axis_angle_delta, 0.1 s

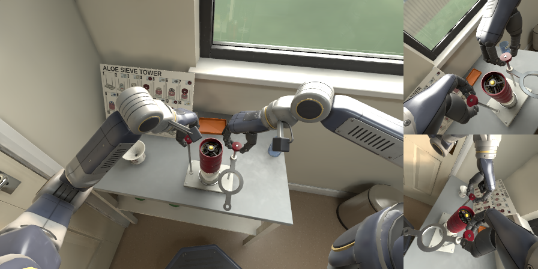R 401 -139 245, 1 1 -100, 51 86 1, 21, tips 22 28 124, 24 65 125, 6 65 126, -10 43 56, -22 42 50. L 440 6 243, -1 -1 -100, -82 58 0, 21, tips 16 -29 124, 24 -65 125, 5 -64 124, -10 -43 56, -22 -42 51. Base. Head -5 52. Camera 107 -7 684, 62 -5 -78, -9 -100 0

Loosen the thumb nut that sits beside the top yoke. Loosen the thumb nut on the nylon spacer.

right position: 0.1 -0.1 0.0; rotation: -0.03 0.01 -1.00 16.0; gripper: 2.6; thumb: -0.1 -0.3 0.0; index: -0.1 0.3 0.0; middle: 0.0 0.3 0.0; ring: 0.0 -0.1 0.0; little: 0.1 -0.1 0.1
left position: 0.1 0.0 0.0; gripper: 0.6; thumb: 0.4 -3.6 -1.7; index: -0.2 1.7 -0.6; middle: 0.0 1.6 -0.7; ring: 0.1 0.0 0.0; little: 0.1 0.0 0.1
base: 0.0 0.0 0.0
